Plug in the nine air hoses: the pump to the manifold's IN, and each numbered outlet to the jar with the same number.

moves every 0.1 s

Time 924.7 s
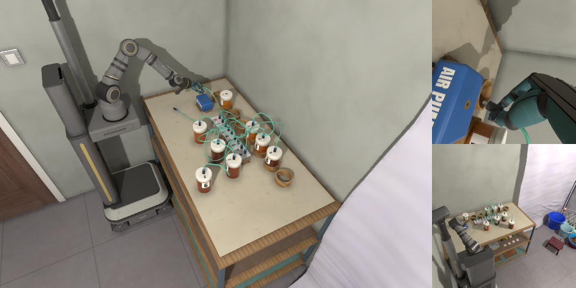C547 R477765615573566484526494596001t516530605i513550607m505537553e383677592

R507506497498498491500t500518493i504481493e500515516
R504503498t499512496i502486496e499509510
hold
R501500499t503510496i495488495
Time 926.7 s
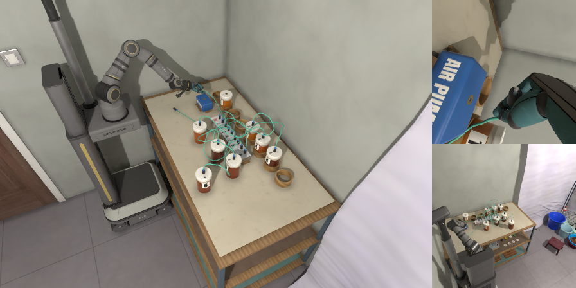C547 R479766614577562484525494597000t507539602i515536603m505537553e383681596

Rt507509497i502491496
Rt506503500i500497499
Rt506505499i501495498
Rt506503500i500497499
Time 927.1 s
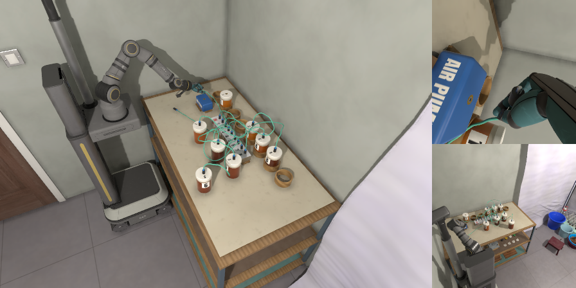C547 R479766614577562484525494597000t507539602i515537603m505537553e383681596

Ri501496498
Rt506506498i501494497
Rt506507499
hold
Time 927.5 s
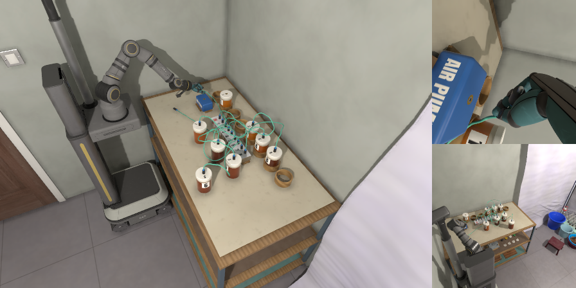C547 R479766614577562484525494597000t508539603i517536603m505537553e383681596

hold
R501500496500499502500
R502500491501498505500t505504498i499495498
R504499483502497509500i499496498
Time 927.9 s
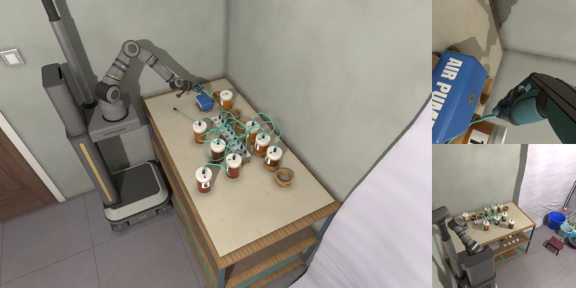C547 R479766612575564485524495597000t508540603i516537604m505537553e384681595

R506499476503495513500t505504499
R508499470503493516500t506504499
R509500466504492519500t507505499i501495498
R509500463504492520500t507507498i501493498
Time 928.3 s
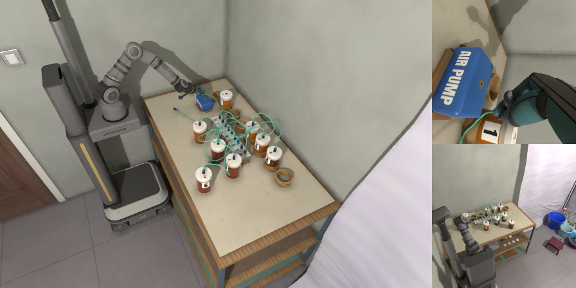C547 R481766603563578494517494598000t507539603i515537603m505537553e391678585

R509501462503492521500t507509497i502492496
R506504464502492521500t507511496i502489495
R502508467502492522500t507513495i502488494
R495515474502494523500t507508498i501494497
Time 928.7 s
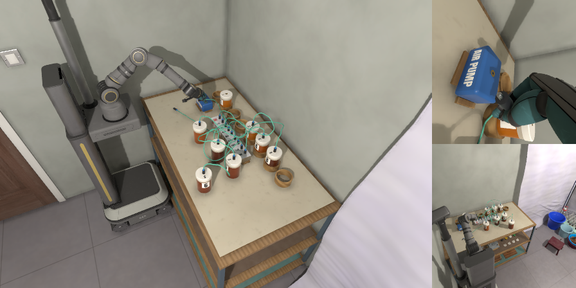C547 R483768591542591501509495599000t507540603i516534602m505537553e399681577

R490522480502495523500t506505499i500498499
R485528486501496523500
R483530489502497522500t506504499i500498499
R482529492502499522500
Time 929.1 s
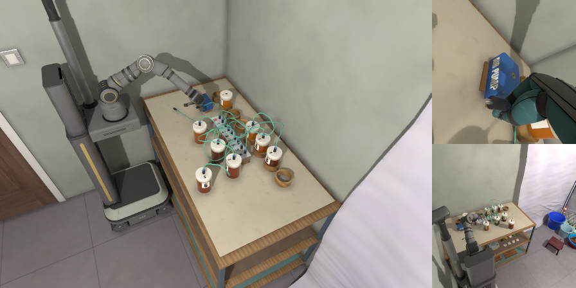C547 R477778586516599504506495600000t507540603i516535602m505537553e406690575

R481528497502501522500m500500501
R480523507502505521500
R479519517502510519500
R479514524503513517500
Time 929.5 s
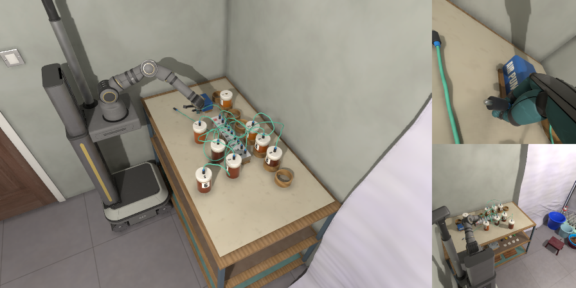C547 R469786589491599507514495599000t507540602i516535603m505538553e410697574

R478512527503515516500
R478510529504515515500
R478508529504515513500t506505499i500496498
R480506526503514510500t507507498i501495497
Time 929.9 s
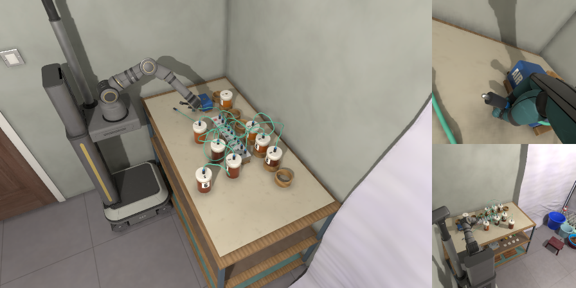C547 R461790599476596514533495594000t506540603i515535602m505537553e408697578

R483503522503512508500t507508498i501493497m500501500
R488501516502509505500t507510496i501492496
R491501511502505504500t508511496i502491496
R495501506501503502500t507509497i501492496
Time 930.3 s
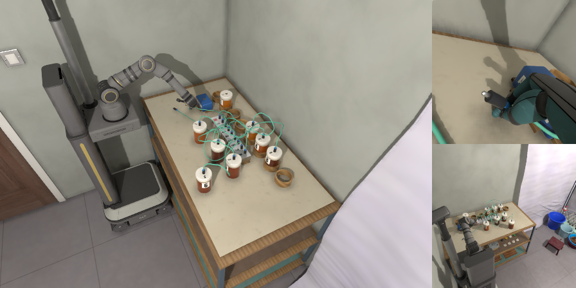C547 R456790605471594519542495590000t507542602i516534602m505538553e406694581

R498500503t506504500i500497499
Rt506503500
Rm500499500
hold
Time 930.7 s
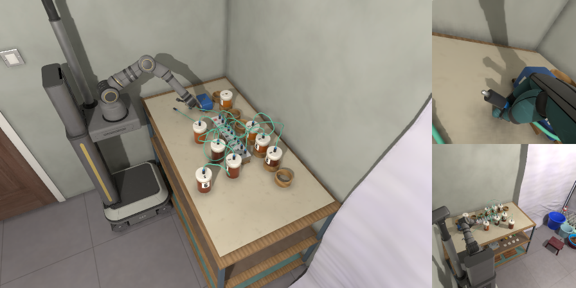C547 R456790605471594519543495590000t507540603i515535603m505538553e406694581

Rm500499501
R500501499t506499500i499504501m500499503
Rt506487502i498516503m500499506
R500502499t506480502i497526504m500499507
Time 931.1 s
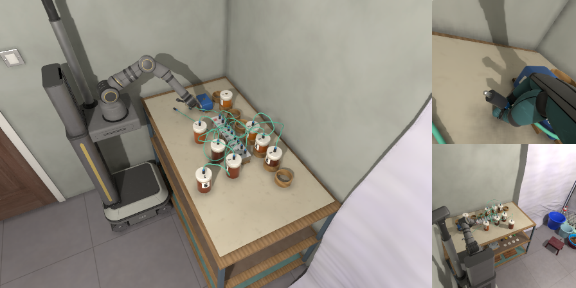C547 R456791605471594519543495590000t507538603i515537603m505536556e406694581

Rt506480502i497527503
R499501499i498523500m500501507
R498501499t502487500i499507499m500500502
Rt501489500i500500499m500500502
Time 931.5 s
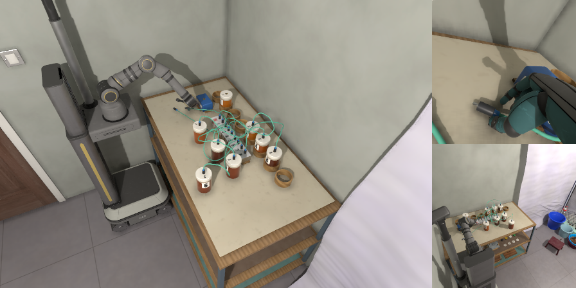C547 R456791605471594519543495590015t513522604i512562605m505537562e406694581

R498499499t501490500
R498494499
R497486499t500499501
R497479499502499504500t499504500i500498500e495492501
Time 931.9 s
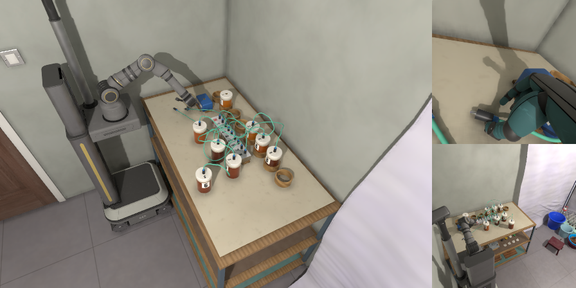C547 R455788605471594519543495590020t514515604i513560605m506536562e405693581

R497475500504499508500t500513498i501491498m500500498
R497475501507498514500t499504500i500498500m500501500
R498476501509498518500t500506499i501495499
R498482501510497520500t501512497i502488497m500500498
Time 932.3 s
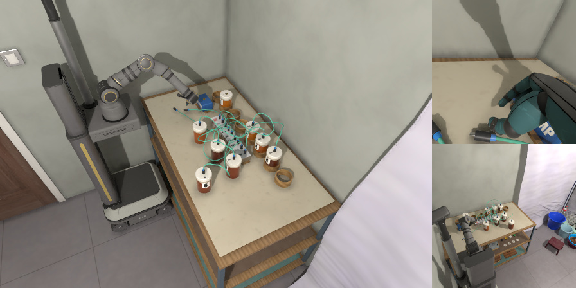C547 R453779605456586526542495590010t513523603i513555604m506537562e405692580

R498488501510497520500t500501500i500499500m500500501
R498492502509497519500t501509498i501492498m500500498
R499494502508497517500t499491502i498509502m500500502
R499496502506498513500
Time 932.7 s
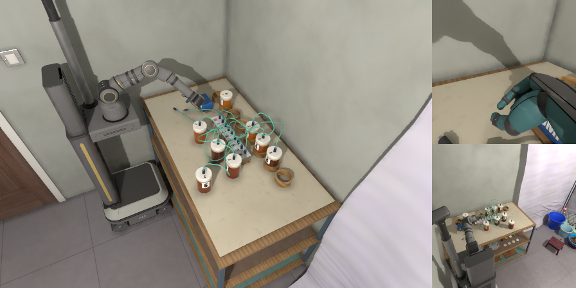C547 R452776606437571532540495592005t513527603i514552604m506537561e410699576

R499497501505498510500t499491502
hold
Ri500502501
hold
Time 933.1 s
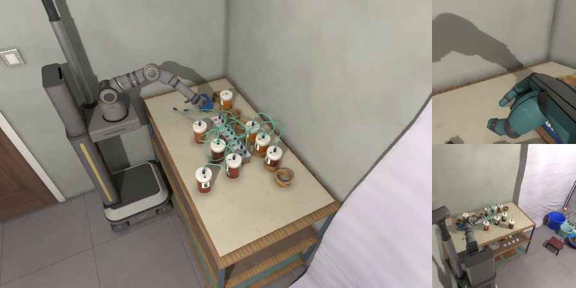C547 R452775607432566533539494592015t512520604i513558605m506537563e412703574

hold
hold
hold
R500505497500496500500
R500511493500492500500
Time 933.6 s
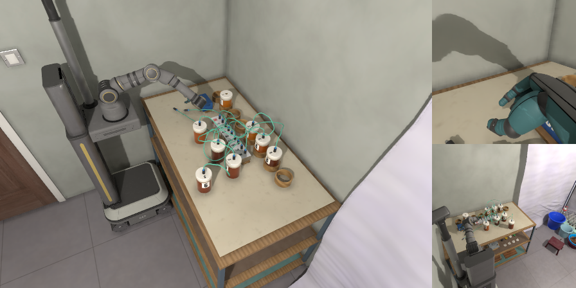C547 R452776606432566532537494593015t512520604i513559606m506537563e412704574

R501520489500487501500
R501525487500484501500
R500528488501484501500
R500528490501487500500
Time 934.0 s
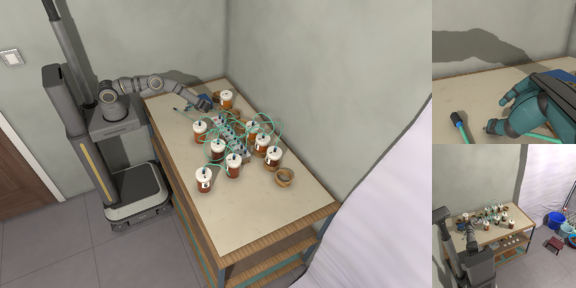C547 R452784602426565519520494598015t512520604i513559606m506537563e415717571

R499524494501492500500
R499520497500496500500
R500514499
R500510499
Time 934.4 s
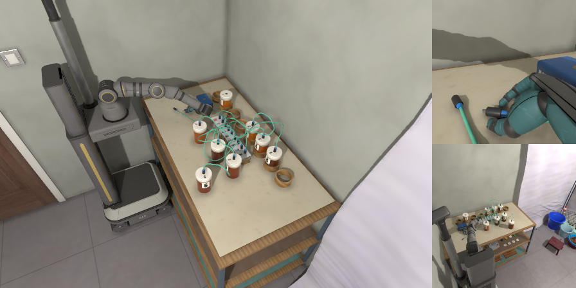C547 R452791600425565515515494599015t514520604i513559606m506537563e416727568

hold
R499504500
Rt497504501i500494500
hold
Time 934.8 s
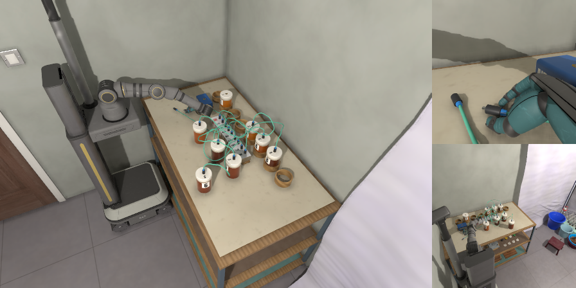C547 R452791600426565515514494599013t516522605i513557606m506537563e416729567

Rt497504500i500493499
R499504501t497506499i501493499
Rt497507499i501494499
Ri500495500
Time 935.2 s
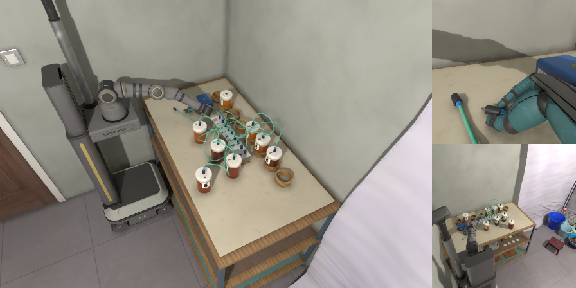C547 R452791600426565515514494599008t517524605i514551605m506537563e416729567

Ri500495500
Rt496506499i500495500
Rt497507498i501494498
Rt498517495i502484494m500500497
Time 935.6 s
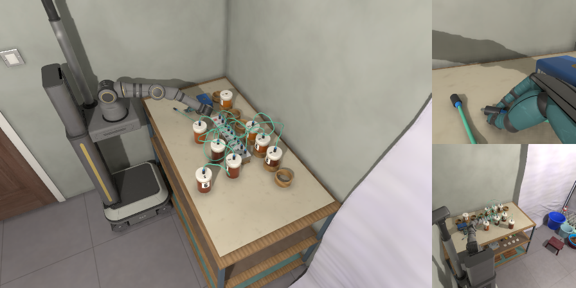C547 R452791600426565516515493599004t516526605i514549606m506537563e416729567

Rt499526489i504476488
Rt500527488i505474487
Rm500500497
hold
Rm500500497
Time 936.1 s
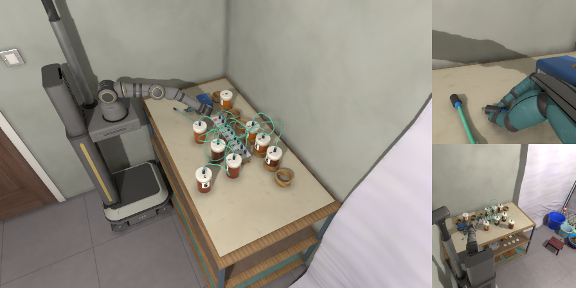C547 R452791601426565516515493599001t516529604i514549606m506537558e416729567

Rm500500497
hold
hold
Rm500500498
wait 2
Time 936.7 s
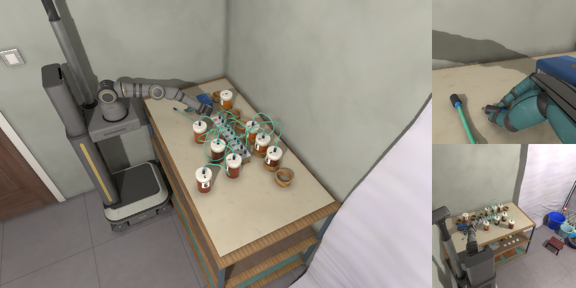C547 R452791601426565516515493599001t516529604i514549606m506537554e416729567

R499497499499500499500m500501498
R499489499499500498500
R500475500499500496500
R501460501499501494500t499519493i503480492
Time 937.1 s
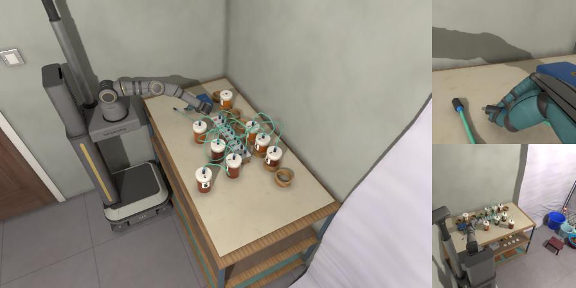C547 R452787600428567515515493599002t516529604i513549606m506538553e416724569

R502448501498502490500t498512496i502487495
R502440501497503487500t499514495i502484494
R504437501497504485500t501517494i501481492
R506439501497504483500t502520492i503479491
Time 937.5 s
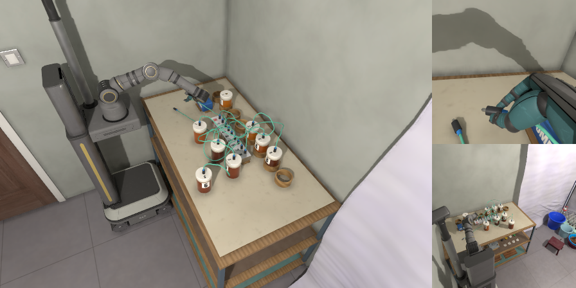C547 R453767601440578516518494598003t514528605i513549606m506538553e411701574

R511452501496504482500t503523490i505477489
R517467502496505481500t503525489i505475488
R521483502495505480500t503526488i505474487
R524492501495505480500t502519493i504481492
